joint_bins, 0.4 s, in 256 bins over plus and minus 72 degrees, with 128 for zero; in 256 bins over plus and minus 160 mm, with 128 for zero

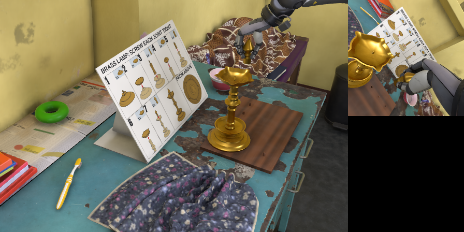R joints 103 98 79 118 62 67 -130, 437 -395 251, 0 0 -100, 91 -41 0, 13, tips 13 25 104, 17 49 105, 3 51 105, -10 45 102. Torso joints 811. Base. Camera 750 629 734, -8 -83 -55, -100 9 1

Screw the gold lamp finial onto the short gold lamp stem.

129 103 126 126 124 135 150 0 128 128 128 128 128 128 128 128 128 128 128 128 128 128 128 128
